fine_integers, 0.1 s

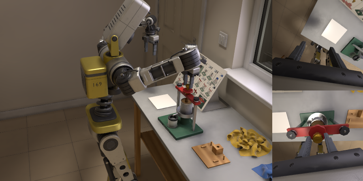R 440 -82 274, 0 0 -100, 23 -97 0, 37. L 370 335 322, 0 0 -100, 35 -94 0, 68. Base. Camera -305 -1435 1074, 27 83 -48, 95 -31 -1
44006,-8204,27369,31182,3623,16,3723,36992,33539,32209,-30899,-5646,52,6835,0,0,0

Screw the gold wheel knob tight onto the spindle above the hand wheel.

44011,-8222,27328,29452,10869,10,3779,37003,33517,32213,-30899,-5647,64,6835,0,3,2
